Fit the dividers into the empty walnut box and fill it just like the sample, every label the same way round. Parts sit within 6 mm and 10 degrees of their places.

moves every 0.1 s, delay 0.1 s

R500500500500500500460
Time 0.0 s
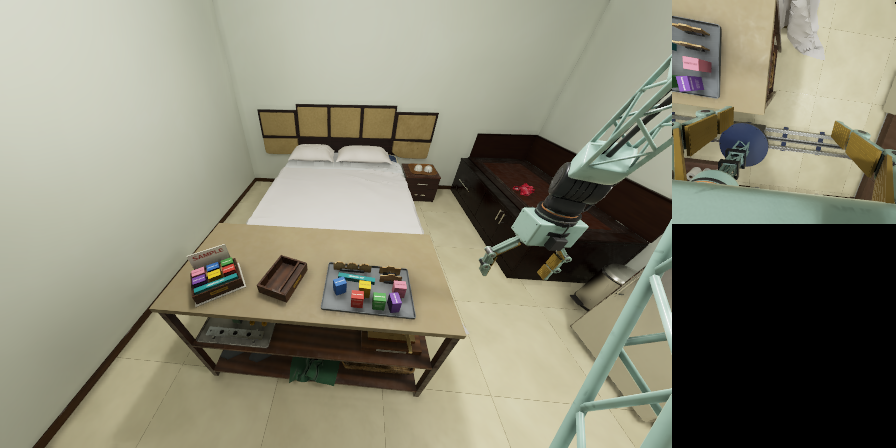C538 R648649369500600500600500492176e608471310

R493501503500498500460
R483502508500494500460
R470504515500490500460
R459506521500486500460
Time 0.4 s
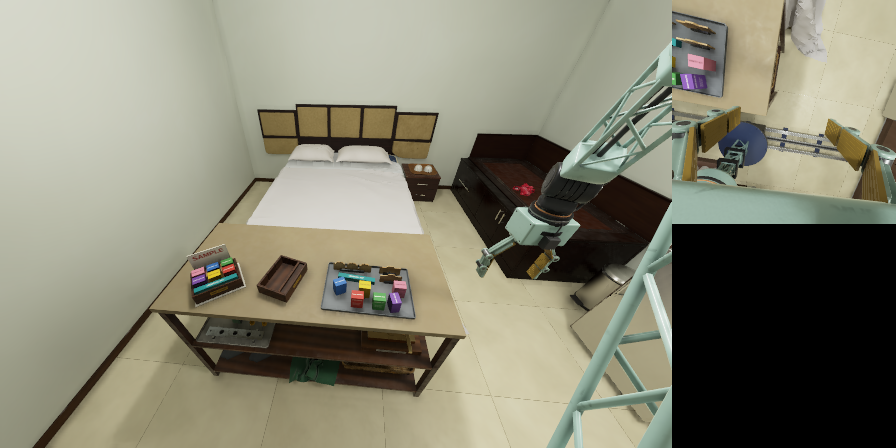C538 R641650373500600500600500501143e604471313

R452507525500483500460
R448508526500482500460
R446509526501481501460
R444510527501481502460
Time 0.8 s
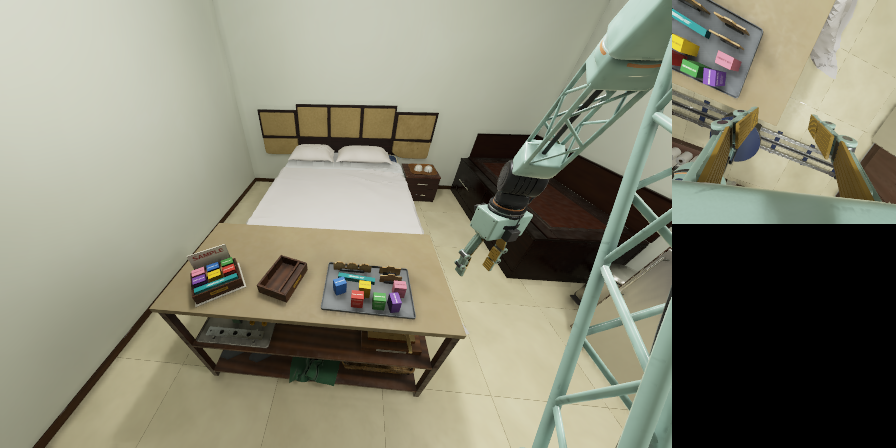C538 R619654384502600499596499528086e592473322

R445510527501481502460
R446510527501482502460
R446510527501482502460
R445511527501481502500
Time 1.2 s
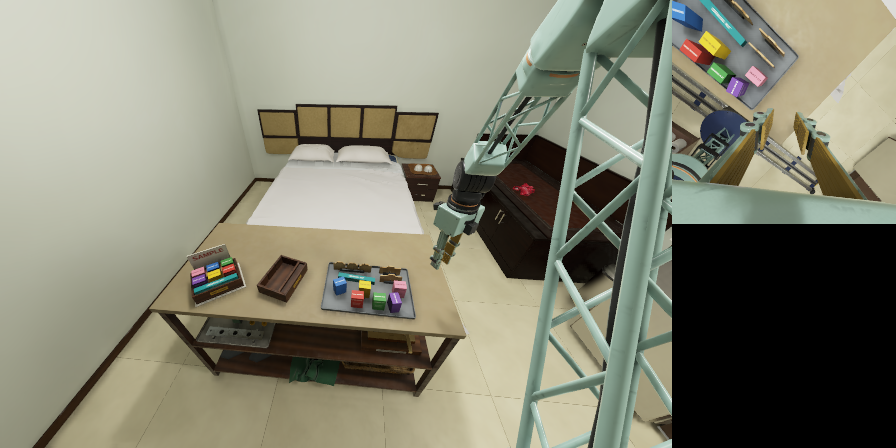C538 R595658396502600499584499554028e578476331

R445512527501481502500
R446511527501481502500
R446513526501481502500
R446514527501481502500
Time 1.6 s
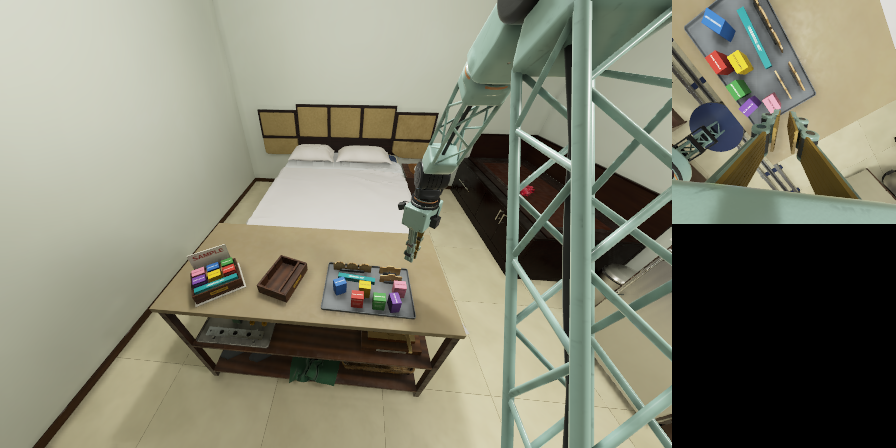C538 R571663407502600499565500576017e564482341

R446515527501482502500
R447516527501482503500
R447518526501481503500
R447520526502482502500
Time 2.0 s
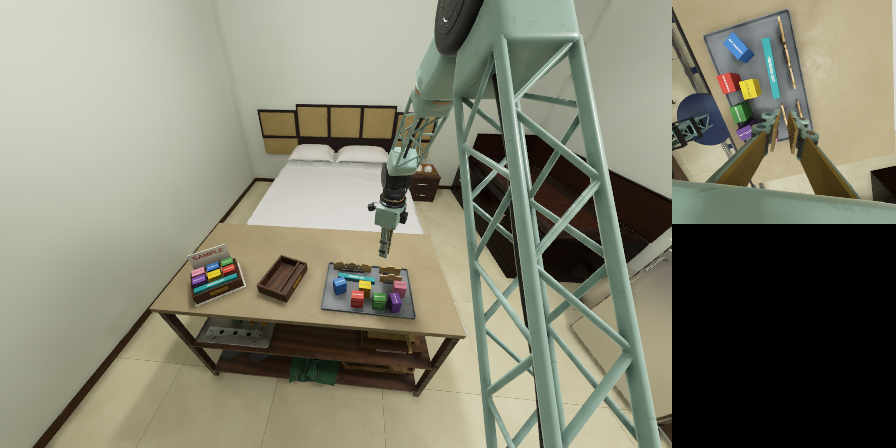C538 R547670419502600498541501591017e549491350

R449522525502483502500
R452525524501483502500
R460527520501486502500
R470528515502490502500
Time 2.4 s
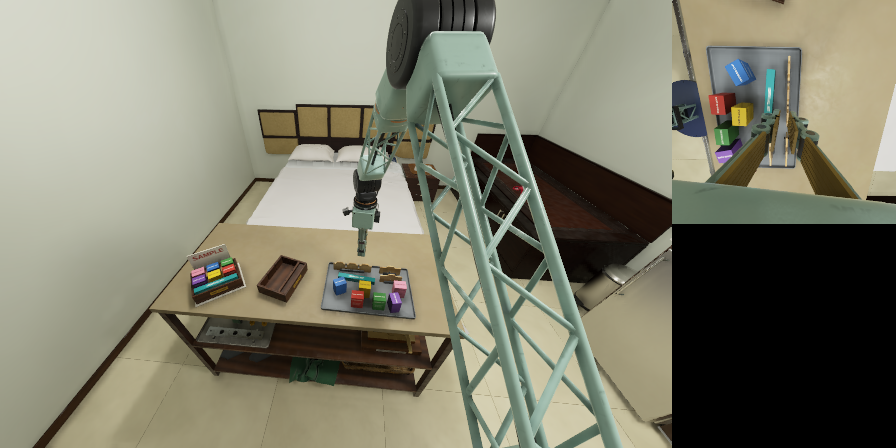C538 R526681429502600498518502598017e536503359

R482524509502494502500
R492518505502497502500
R498511502
hold
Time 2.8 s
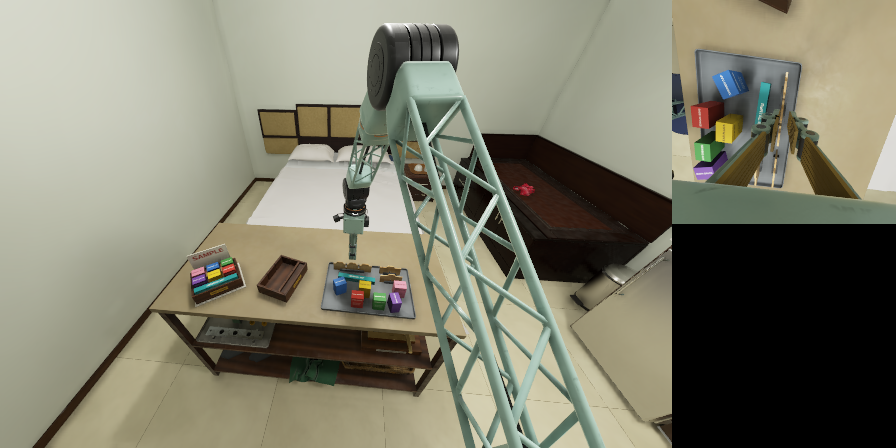C538 R521689431501600499512501599017e532509364

hold
hold
R500501500
R501510497
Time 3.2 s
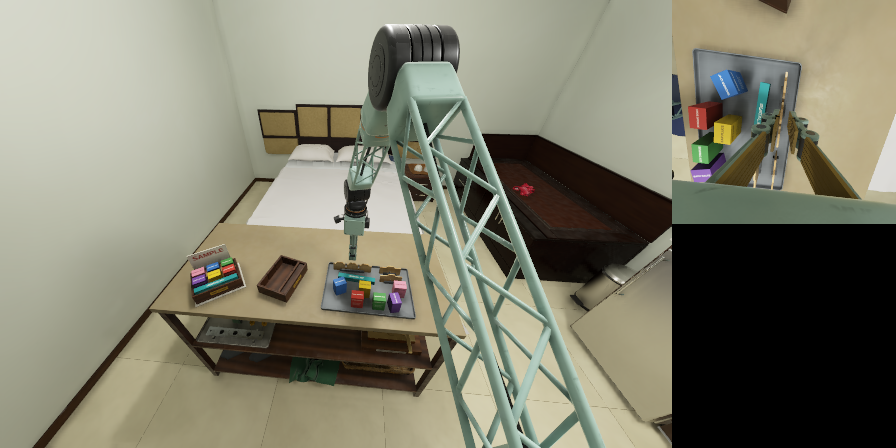C538 R521689431500600500512500599017e533509364

R502519495501499500500
R501527496
R500528498
R500525500
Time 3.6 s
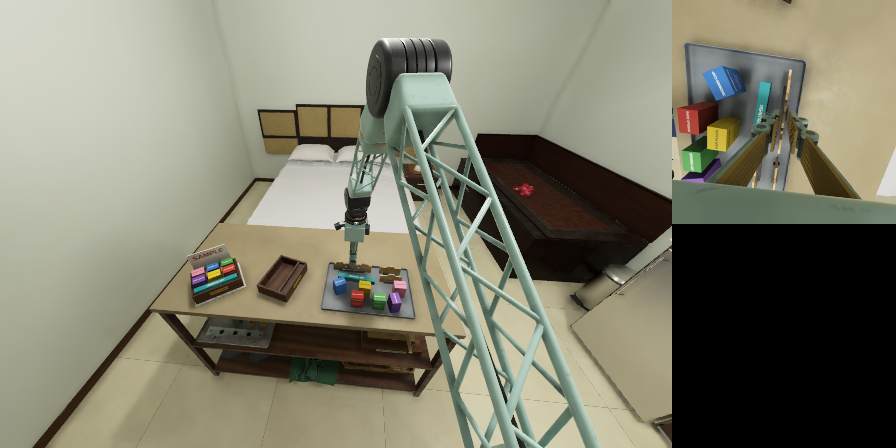C538 R522700430500600500511500599017e532515368

R500517500
R500508500
hold
hold
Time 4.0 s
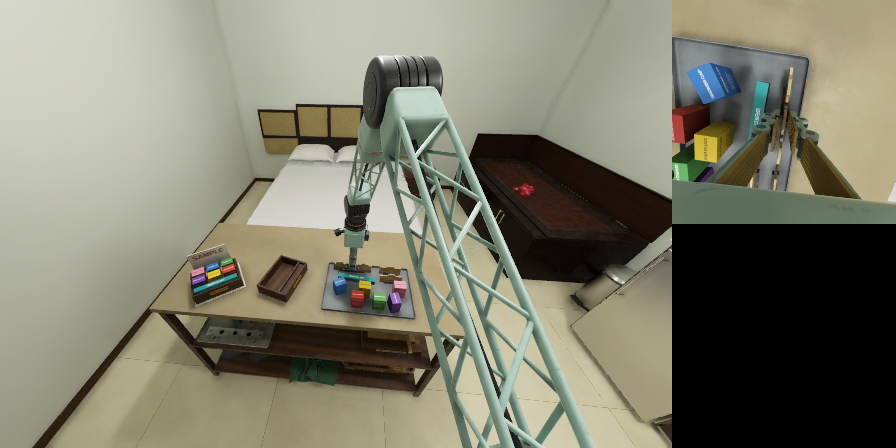C538 R522705430500600500511500599017e532519370

R500499500500500500483
hold
hold
hold
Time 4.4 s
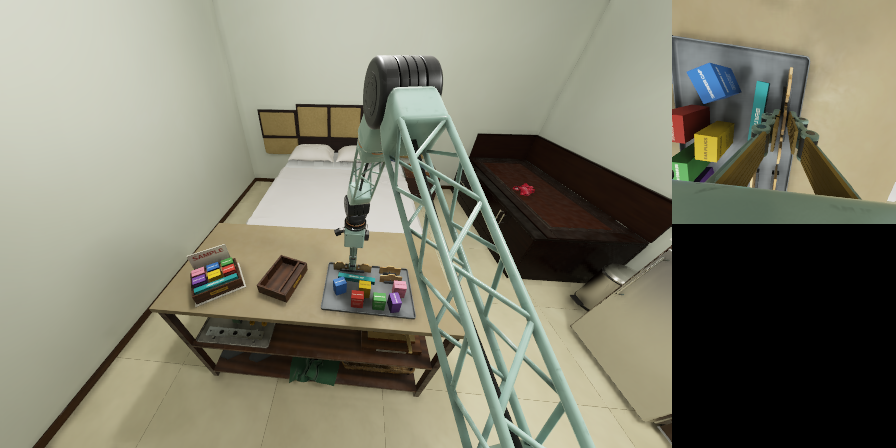C538 R522705430500600500511500599007e532519370

hold
hold
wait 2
R500489500
R500477500
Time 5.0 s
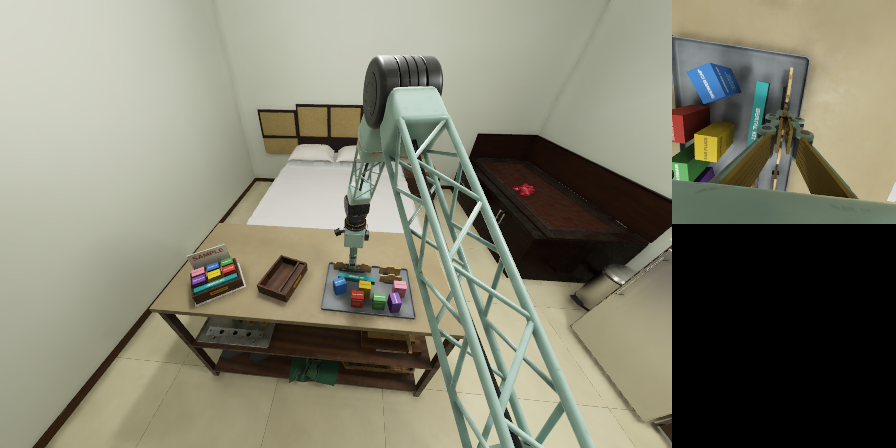C538 R522704430500600500511500599004e532517369

R500463499
R499458500
R496461499499498500500
R490469499499495500500
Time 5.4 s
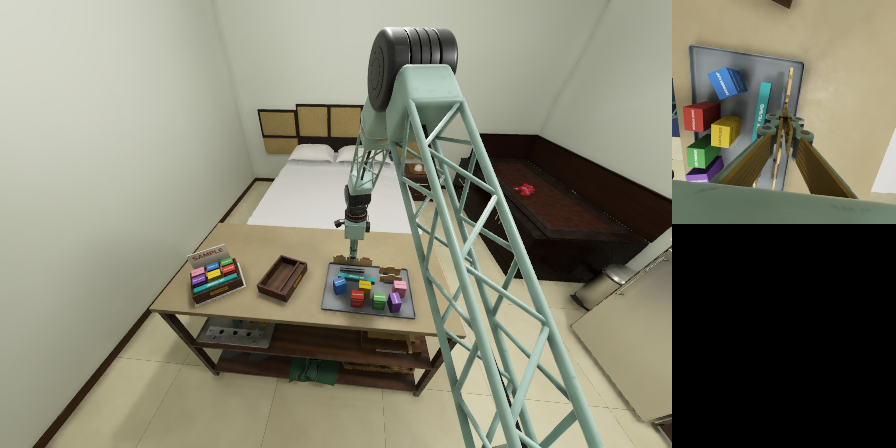C538 R521688430500600502511498599004e533506361

R473479496499488500500
R456484493499481500500
R445491492499476499500
R441497490499474500500
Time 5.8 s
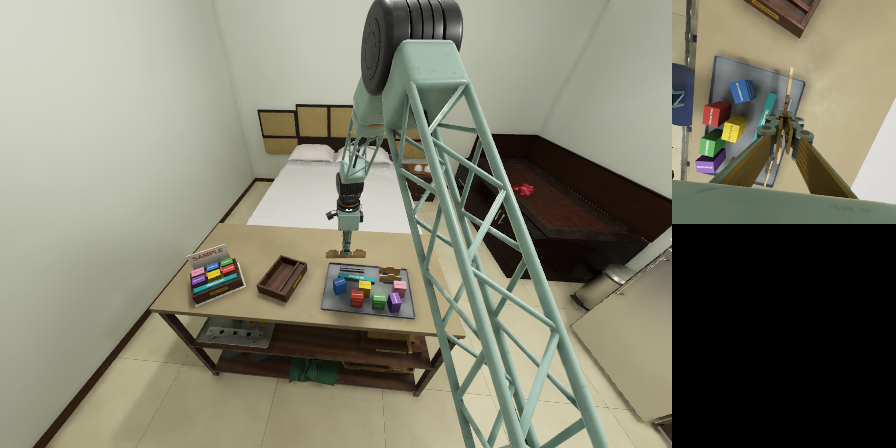C538 R507679428500600501488499599004e523502356

R439500490500474501500
R440500490500474502500
R440500490500474502500
R440501491500474502500
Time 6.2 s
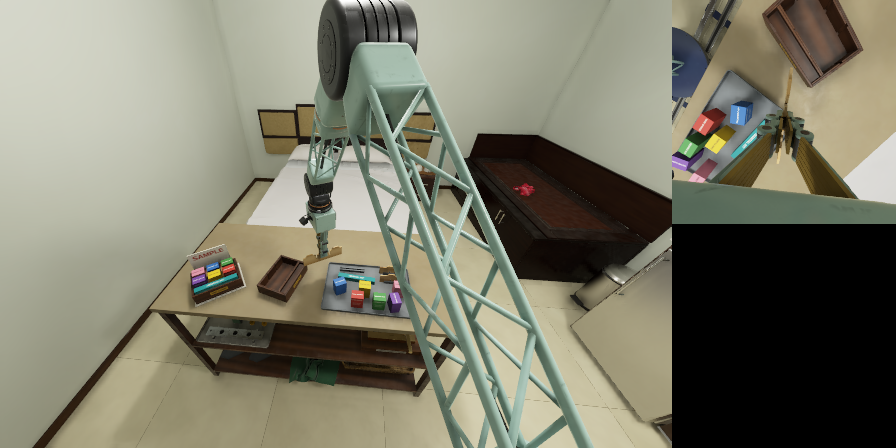C538 R481678423501600500450500587004e506504352

R439501490499474502500
R440503490498474502500
R442507491498475503500
R447511492498476504500
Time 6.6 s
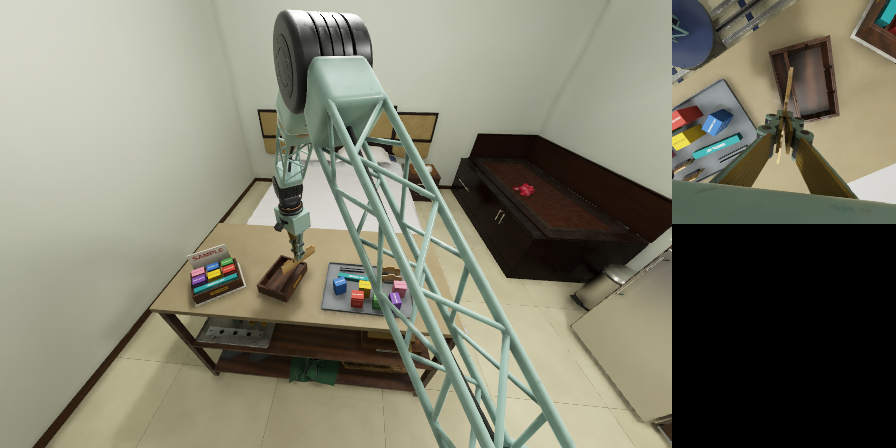C538 R454679419501600498420502560004e491510349

R458516493499481503500
R470519495499487503500
R483519498500493503500
R494515500
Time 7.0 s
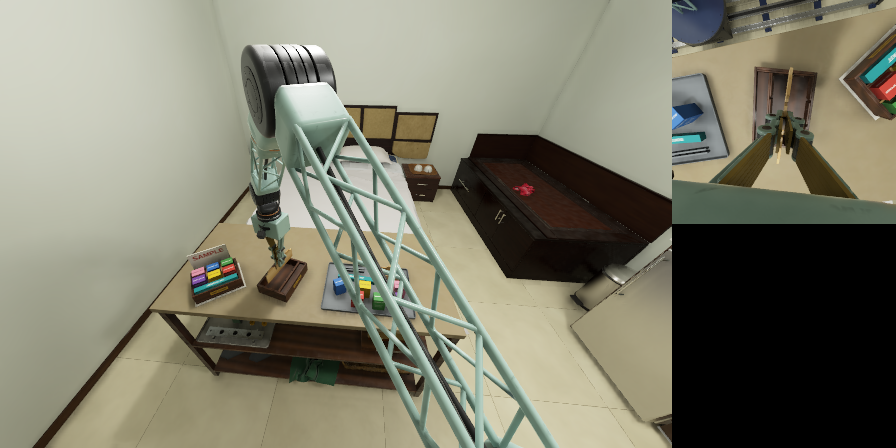C538 R438686416500600496407502537004e482518350

R499507500500500502500
hold
R501500500
hold
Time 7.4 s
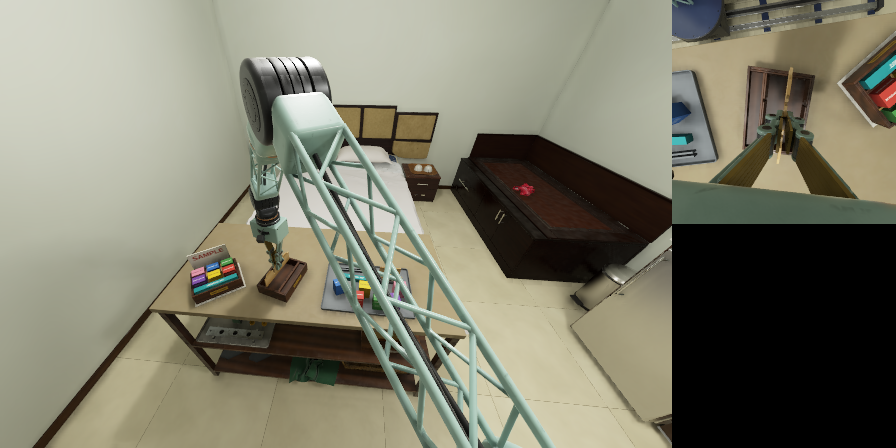C538 R437689416498600496407500536004e482519351

hold
hold
R500501500
R500503501501499500500
R501504501
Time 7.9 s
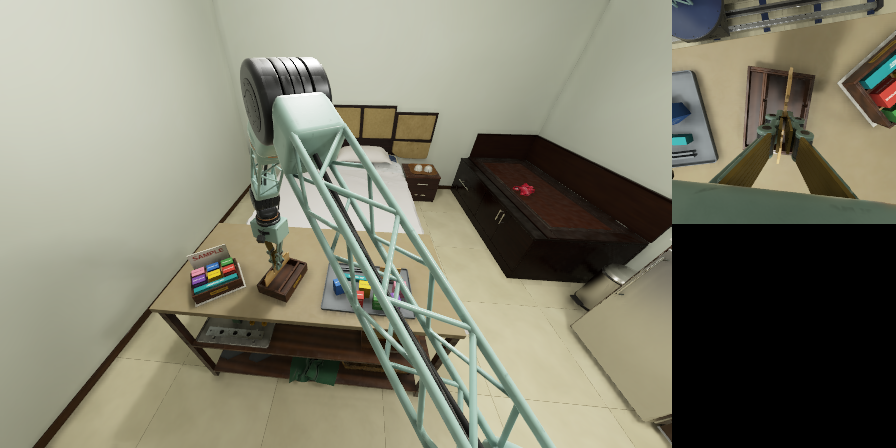C538 R437690416498600496407500536004e481519351

R501504500
R500504501
R500503501
R501503501
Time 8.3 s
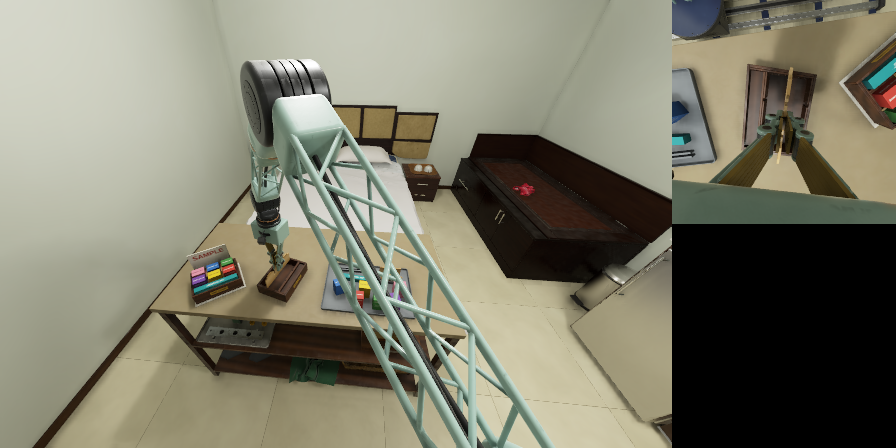C538 R437691416498600497407500536004e481520351

R500503500501500499500
R499504499502500499500
R499505499503500499500
R500506499
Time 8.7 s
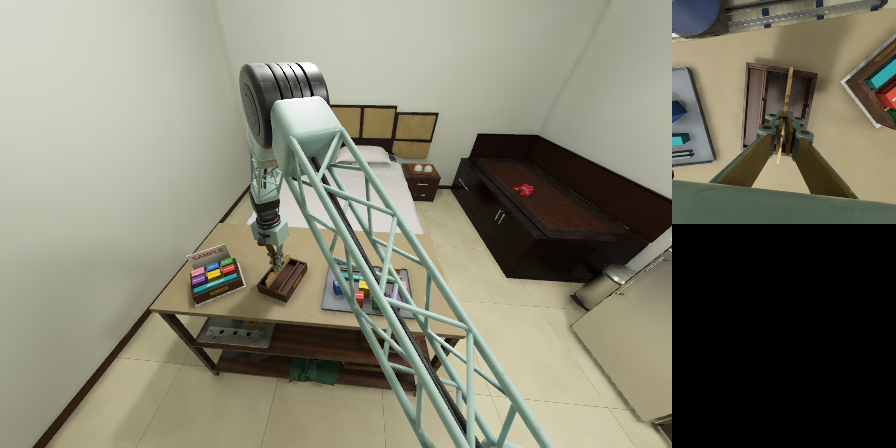C538 R437693416499600498407500535004e480520351

R500507499502500499500
R500508499
R500508498
R500508499
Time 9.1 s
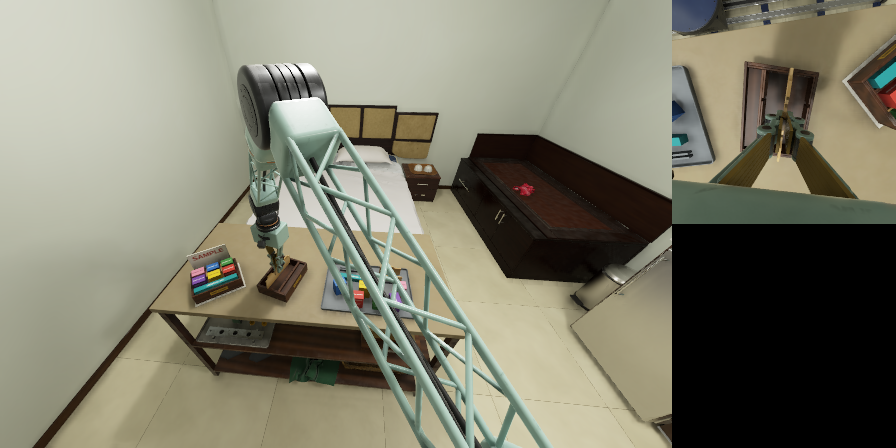C538 R437695416499600500407500536004e479522351

R500508499
R499507499
R499508499
R500507499
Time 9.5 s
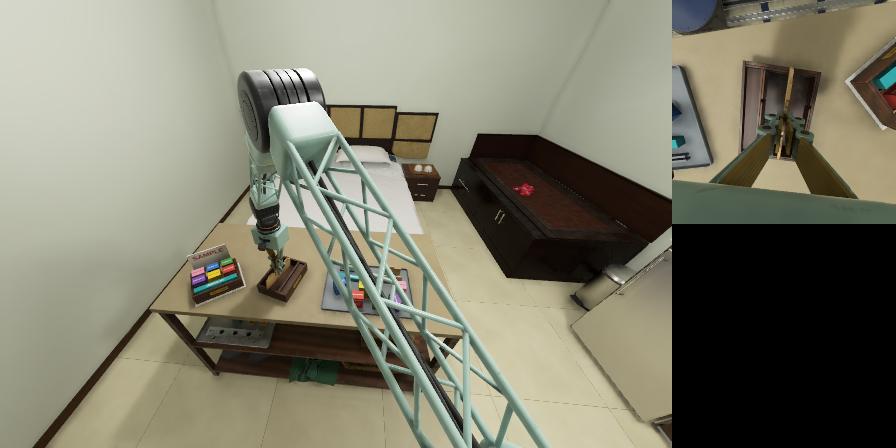C538 R437697416500600500407500536004e479523352

R500507500
R500500500500500500500
hold
hold
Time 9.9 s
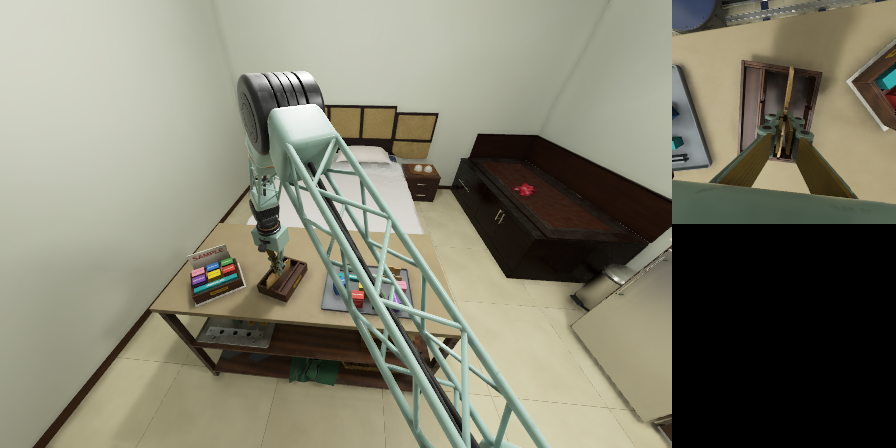C538 R437698416500600500407500536004e479523352

hold
R499500500500500500500
hold
hold
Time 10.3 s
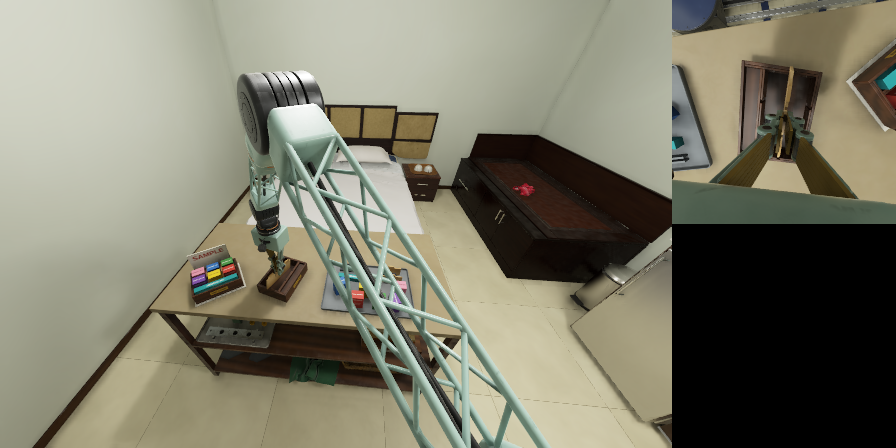C538 R437698416500600500407500536004e479523352

R500495500503500499500
R500489500506500497500
R500484499509500496500
R501484500511500495500
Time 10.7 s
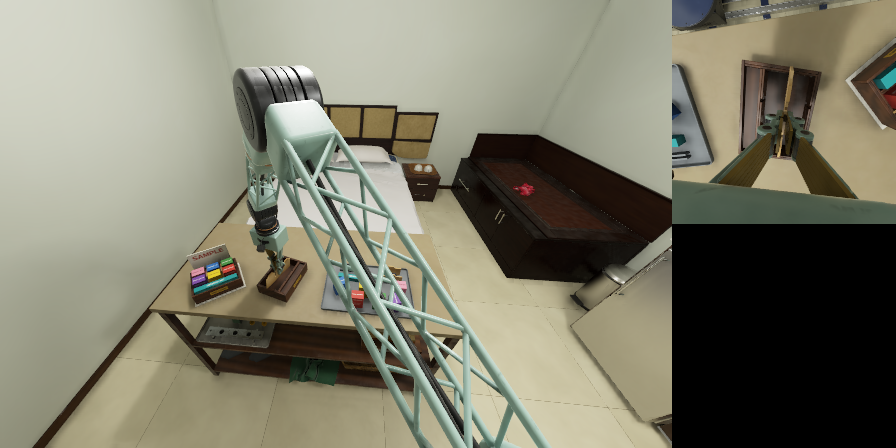C538 R437695416502600506407499536004e477519348

R500487500511500495500
R499491500510500495500
R499497500506500496500
hold
